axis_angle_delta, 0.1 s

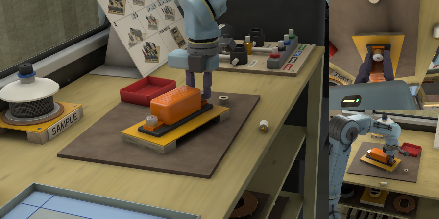R 500 -193 926, 0 0 -100, -100 7 0, 27. Camera 96 807 1331, 42 -83 -38, -90 -43 -6

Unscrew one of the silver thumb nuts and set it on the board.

position: 0.0 0.7 0.1; rotation: -0.01 -0.02 -1.00 25.5; gripper: 3.8
